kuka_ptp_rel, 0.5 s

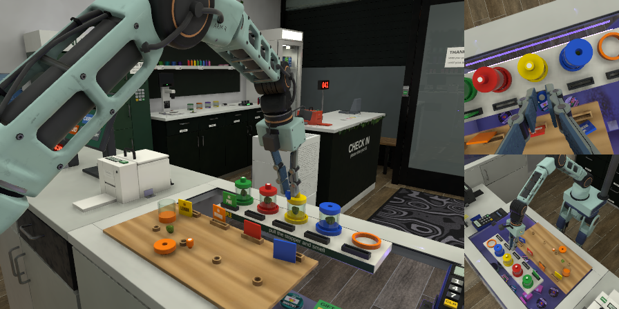R joints 9 43 23 71 -22 53 18, 707 49 139, 29 -1 -96, -1 -100 0, 16. Torso joints 431. Base. Camera 53 -353 420, 72 65 -25, 67 -74 -1

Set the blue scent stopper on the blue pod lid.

PTP_REL {A1 2.97, A2 9.56, A3 -0.57, A4 -18.89, A5 1.14, A6 8.37, A7 -9.12}
GRIP(8.7)
